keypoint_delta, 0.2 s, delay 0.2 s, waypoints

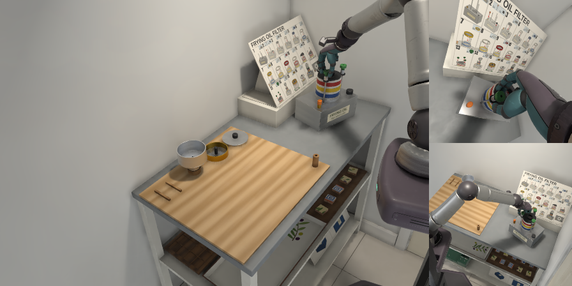R 401 660 1343, 1 100 -2, -32 2 95, 31, tips 15 23 124, 24 70 125, 7 70 126, -10 40 66, -21 39 60. Base. Camera 1769, -5 59 81, 100 8 0

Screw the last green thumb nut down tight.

R502495499533501535461499476t500499500i500500500m500500500r500500500l500500500 B500500500
